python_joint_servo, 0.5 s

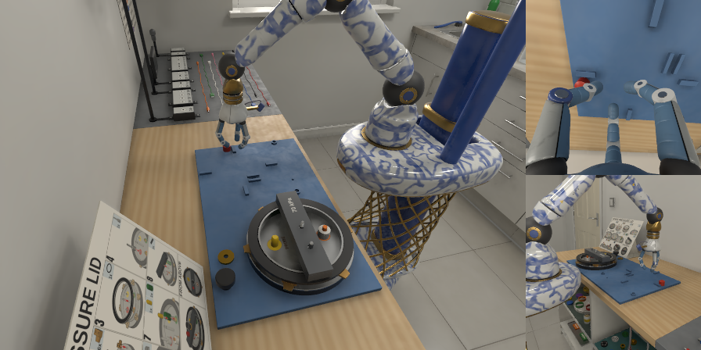R joints 18 39 6 94 -5 48 -75, 548 -117 86, 0 1 -100, 42 91 1, 36, tips 0 -26 147, 22 13 147, -23 13 147. Torso joints 525. Base. Camera 675 701 639, -20 -74 -64, -97 25 3
arm.servo_j([0.320, 0.672, 0.113, 1.633, -0.086, 0.844, -1.312])
arm.gripper.move(0.036)
arm.move_thumb(0.000, -0.026, 0.147)
arm.move_index(0.022, 0.013, 0.147)
arm.move_middle(-0.023, 0.013, 0.147)
torso.move(0.525)
base.move(0.000, 0.000, 0.000)

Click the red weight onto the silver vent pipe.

arm.servo_j([0.364, 0.798, 0.027, 1.470, -0.025, 0.873, -1.137])
arm.gripper.move(0.037)
arm.move_index(0.023, 0.014, 0.147)
